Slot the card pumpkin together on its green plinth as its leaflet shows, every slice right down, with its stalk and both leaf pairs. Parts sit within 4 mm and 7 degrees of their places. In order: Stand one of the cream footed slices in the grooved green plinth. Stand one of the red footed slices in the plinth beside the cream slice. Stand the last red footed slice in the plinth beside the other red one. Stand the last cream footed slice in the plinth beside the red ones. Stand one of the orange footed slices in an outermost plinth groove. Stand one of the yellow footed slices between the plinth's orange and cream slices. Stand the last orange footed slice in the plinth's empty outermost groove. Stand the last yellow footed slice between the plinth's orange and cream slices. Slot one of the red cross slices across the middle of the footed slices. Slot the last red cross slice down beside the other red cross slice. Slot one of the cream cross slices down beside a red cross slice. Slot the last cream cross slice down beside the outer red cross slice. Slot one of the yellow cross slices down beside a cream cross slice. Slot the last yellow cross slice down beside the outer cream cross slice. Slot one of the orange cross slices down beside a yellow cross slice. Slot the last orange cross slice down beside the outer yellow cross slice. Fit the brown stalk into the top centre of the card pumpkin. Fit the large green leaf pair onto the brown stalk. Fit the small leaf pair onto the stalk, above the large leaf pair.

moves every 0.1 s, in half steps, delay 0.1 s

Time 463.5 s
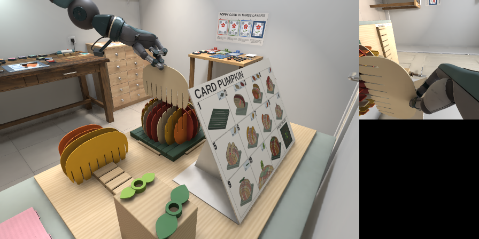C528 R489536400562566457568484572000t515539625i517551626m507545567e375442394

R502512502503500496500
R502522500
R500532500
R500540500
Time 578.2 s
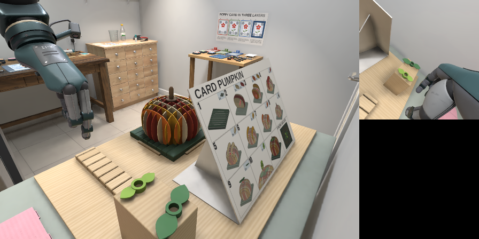C528 R455546325500600499571499429021t515521624i515572626m507544575e403415373

R500500500 B499498457
B499498465
B499498473
R500498502 B500498480
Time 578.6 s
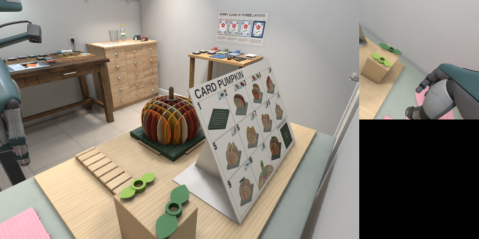C528 R442546311500600499561499421021t515521624i515572626m507544575e396415364

B500498488
R502500502
R502500500
hold
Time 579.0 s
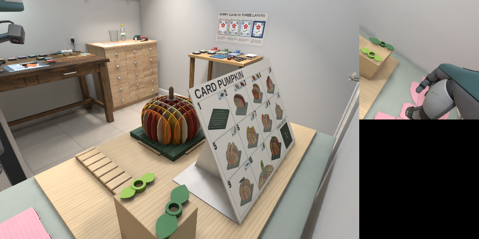C528 R438546307500600499558499418021t515521624i515572626m507544575e394415362

hold
R514500516500496500500 B500500500
R530500532500492500500
R546500551500486500500
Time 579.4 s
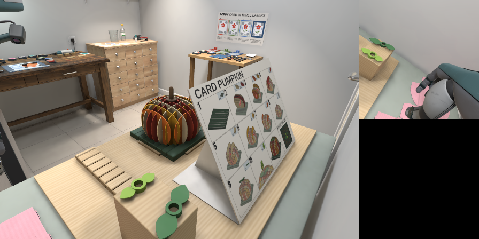C528 R439546308500600499558499419021t515521624i515572626m507544575e395415363

R560500565500482500500
R567500574500480500500
R571500574502480500500
R578504565502480500500
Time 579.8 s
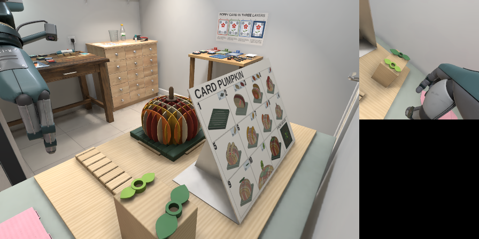C528 R452546323500600499569499428021t515521624i515572626m507544575e403414371

R587508546500482500500
R589514510500486500500
R588520473
R581524450
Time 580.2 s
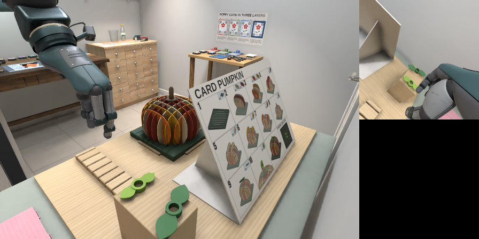C528 R468547330500600499577500436021t515521624i515572626m507544575e409419374

R577524440
R573524435
R571524435
R567530436
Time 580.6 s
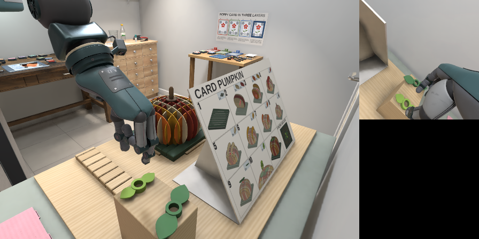C528 R485553318499600500577501437021t515521624i515572626m507544575e415435371

R562536442
R546534456
R530526470
R514514484
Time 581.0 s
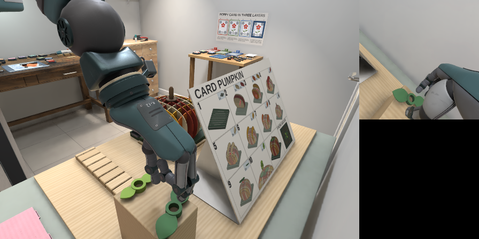C528 R499560306499600500577501437021t515521624i515572626m507544575e417463369

hold
hold
hold
R497508496500502500500
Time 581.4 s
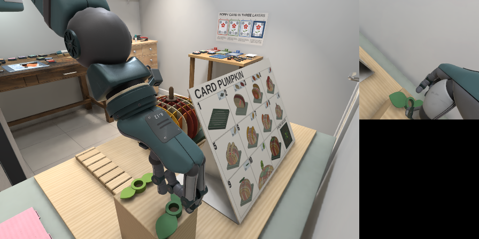C528 R500561304500600500577500437021t515521624i515572626m507544575e417465369

R493518493500504498500
R495524495
R498524500
R498516502
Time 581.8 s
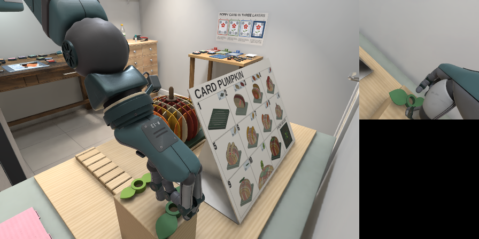C528 R499565303501600500576499435021t515521624i515572626m507544575e416470369

R500504500500500500500
Rt501500500
hold
Rt501505500i500494500
